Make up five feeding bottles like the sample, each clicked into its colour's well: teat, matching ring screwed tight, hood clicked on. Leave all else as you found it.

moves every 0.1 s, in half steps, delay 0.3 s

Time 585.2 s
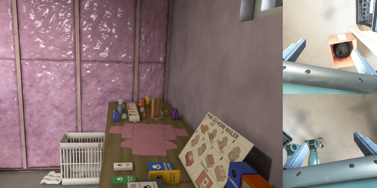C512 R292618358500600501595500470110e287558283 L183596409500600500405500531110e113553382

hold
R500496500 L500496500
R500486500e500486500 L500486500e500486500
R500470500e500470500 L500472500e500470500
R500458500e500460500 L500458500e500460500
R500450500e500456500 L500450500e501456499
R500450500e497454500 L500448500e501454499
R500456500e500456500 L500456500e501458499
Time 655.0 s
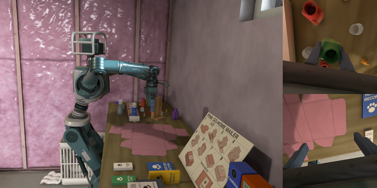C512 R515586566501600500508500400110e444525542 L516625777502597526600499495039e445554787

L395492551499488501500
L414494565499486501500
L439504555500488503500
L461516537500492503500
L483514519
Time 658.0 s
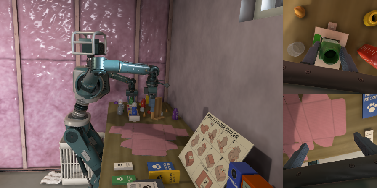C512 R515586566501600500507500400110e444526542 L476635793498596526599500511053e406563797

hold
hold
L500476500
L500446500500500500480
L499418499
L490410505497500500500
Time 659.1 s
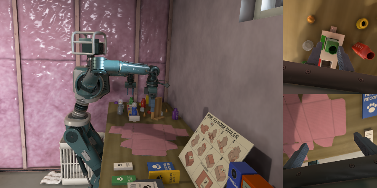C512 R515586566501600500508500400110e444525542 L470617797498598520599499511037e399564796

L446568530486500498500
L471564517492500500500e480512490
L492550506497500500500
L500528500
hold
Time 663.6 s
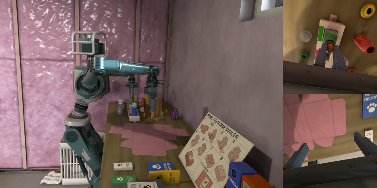C512 R515585566501600500508500400110e444525542 L475619792500600500600500510016e400564797

L500508500
hold
hold
L500502500500500500520
hold
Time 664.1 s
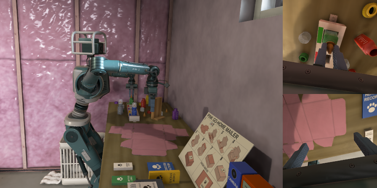C512 R515585566501600500508500400110e444525542 L475622792500600500600500509016e400564797

hold
hold
hold
hold
hold
hold
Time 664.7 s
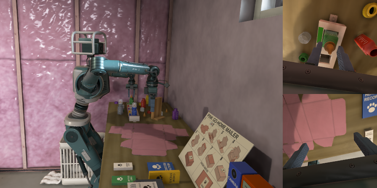C512 R515586566501600500508500400110e444525542 L475622792500600500600500509036e400564797

L500474500
L497450497500502500521
L488452478500510500500
L476470454500518500500
L465510434500526500500e476518494
L458550421499532501500e467522495
L455568416497536500500e468518493
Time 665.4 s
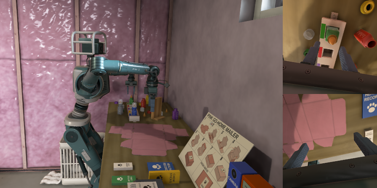C512 R515586566501600500508500400110e444525542 L474613789500600500600500504052e399564797

L453570415497536500500e476508494
L455566416500534500500e487504496
L459564423500530500500e496494502
L472556448499520499500e510486501
L486544474499512501500e512488505
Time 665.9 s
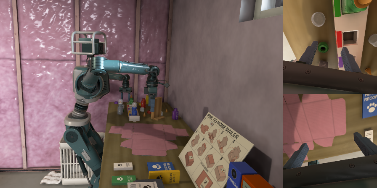C512 R515585566501600500508500400110e444525542 L461628767500600500596500472057e392568795

L494524492
L500508500
hold
hold
L501514501
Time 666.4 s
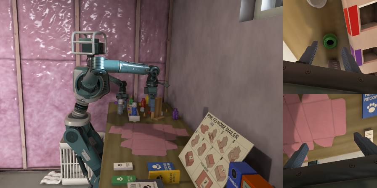C512 R515586566501600500508500400110e444525542 L456639757500600499591500459057e393566796

L502530504501500499500
L502530504
L501522501
L500518500
L500516500
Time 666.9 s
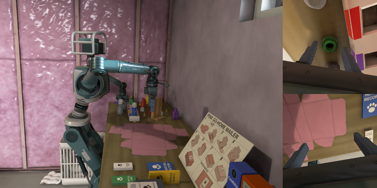C512 R515586566501600500508500400110e444525542 L456643757500600500591500459057e395566796

L500510500e511494502
Le507492501
hold
L500500500500500500474
hold
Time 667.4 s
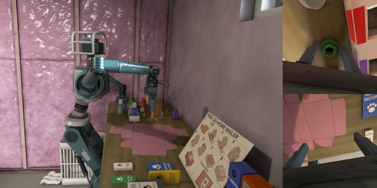C512 R515585566501600500508500400110e444525542 L456647757500600500591500459057e397565796

hold
hold
hold
hold
hold
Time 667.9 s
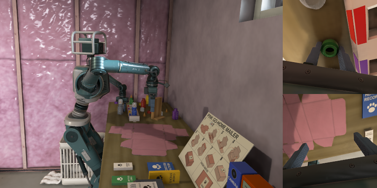C512 R515586566501600500508500400110e444525542 L456648757500600500591500459040e398564796

L500500500500500500490
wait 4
L501474501500498500500
L502444504500494500500
L506420511500486500500
L512404522500474500500
L520402537500454500500
L530412554499434501500
L534434563499424501500e509506502
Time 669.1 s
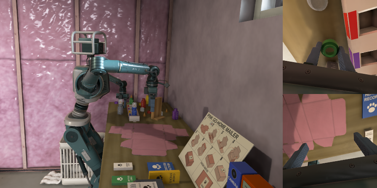C512 R515585566501600500508500400110e444525542 L457637759500600500593499464039e393565796

L536452568500420500500
L537464569500416500500
L537472569501416501500
L536478568501420501500
L534484563500426500500
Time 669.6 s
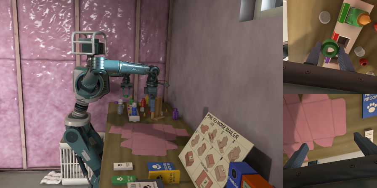C512 R515586566501600500507500400110e444525542 L465615773501600499597500524039e392566795

L525498547500444500500
L516510530501462499500
L508510515501482499500
hold
L500502500500500500500
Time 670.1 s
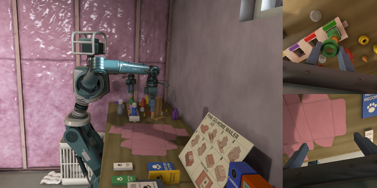C512 R515585566501600500508500400110e444525542 L474610790500600499558501582039e399563797

hold
L500502500500498500500
L500508500500492500500
L500520500500484500500
L501534501500480500500
L501540501500480500500
